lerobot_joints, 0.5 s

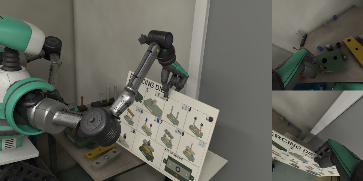R joints 111 75 -62 90 87 -106 12, 443 -439 403, -18 -1 -98, 98 2 -18, 0, tips 14 39 124, 24 49 125, 2 51 124, -10 43 56, -22 42 51. L joints 104 20 -114 140 56 -101 143, 297 36 75, 1 0 -100, -94 -35 -1, 2, tips 15 -35 124, 16 -58 125, 7 -45 63, -10 -43 56, -22 -42 51. Torso joints 256. Base. Camera -303 -1242 907, 55 73 -42, 81 -59 4
{"right_j1.pos": 111.0, "right_j2.pos": 75.2, "right_j3.pos": -62.2, "right_j4.pos": 89.6, "right_j5.pos": 86.9, "right_j6.pos": -106.2, "right_j7.pos": 12.0, "right_grip.pos": 0, "right_thumb_x.pos": 13.6, "right_thumb_y.pos": 38.6, "right_thumb_z.pos": 123.8, "right_index_x.pos": 23.8, "right_index_y.pos": 48.9, "right_index_z.pos": 125.3, "right_middle_x.pos": 2.3, "right_middle_y.pos": 51.4, "right_middle_z.pos": 124.2, "right_ring_x.pos": -10.2, "right_ring_y.pos": 42.8, "right_ring_z.pos": 56.1, "right_little_x.pos": -21.9, "right_little_y.pos": 41.8, "right_little_z.pos": 50.7, "left_j1.pos": 104.1, "left_j2.pos": 19.6, "left_j3.pos": -113.6, "left_j4.pos": 140.1, "left_j5.pos": 55.5, "left_j6.pos": -100.9, "left_j7.pos": 143.2, "left_grip.pos": 2, "left_thumb_x.pos": 15.1, "left_thumb_y.pos": -34.7, "left_thumb_z.pos": 124.1, "left_index_x.pos": 15.9, "left_index_y.pos": -57.9, "left_index_z.pos": 125.0, "left_middle_x.pos": 6.6, "left_middle_y.pos": -45.1, "left_middle_z.pos": 62.5, "left_ring_x.pos": -10.1, "left_ring_y.pos": -43.4, "left_ring_z.pos": 55.7, "left_little_x.pos": -21.9, "left_little_y.pos": -42.0, "left_little_z.pos": 51.1, "t1.pos": 256.2, "forward.pos": 0.0, "left.pos": 0.0, "turn_left.pos": 0.0}

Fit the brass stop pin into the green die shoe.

{"right_j1.pos": 111.2, "right_j2.pos": 75.0, "right_j3.pos": -62.1, "right_j4.pos": 89.5, "right_j5.pos": 86.9, "right_j6.pos": -106.5, "right_j7.pos": 12.0, "right_grip.pos": 0, "right_thumb_x.pos": 24.0, "right_thumb_y.pos": 76.8, "right_thumb_z.pos": 101.9, "right_index_x.pos": 15.0, "right_index_y.pos": 23.3, "right_index_z.pos": 110.4, "right_middle_x.pos": 5.2, "right_middle_y.pos": 36.9, "right_middle_z.pos": 115.6, "right_ring_x.pos": -10.6, "right_ring_y.pos": 42.3, "right_ring_z.pos": 55.9, "right_little_x.pos": -21.3, "right_little_y.pos": 41.0, "right_little_z.pos": 51.4, "left_j1.pos": 103.8, "left_j2.pos": 19.6, "left_j3.pos": -114.0, "left_j4.pos": 140.1, "left_j5.pos": 54.9, "left_j6.pos": -100.8, "left_j7.pos": 143.5, "left_grip.pos": 0, "left_thumb_x.pos": 16.9, "left_thumb_y.pos": -48.7, "left_thumb_z.pos": 119.7, "left_index_x.pos": 17.8, "left_index_y.pos": -45.4, "left_index_z.pos": 120.2, "left_middle_x.pos": 6.5, "left_middle_y.pos": -45.3, "left_middle_z.pos": 63.1, "left_ring_x.pos": -10.2, "left_ring_y.pos": -43.7, "left_ring_z.pos": 55.5, "left_little_x.pos": -21.3, "left_little_y.pos": -41.3, "left_little_z.pos": 51.2, "t1.pos": 256.4, "forward.pos": 0.0, "left.pos": 0.0, "turn_left.pos": 0.0}
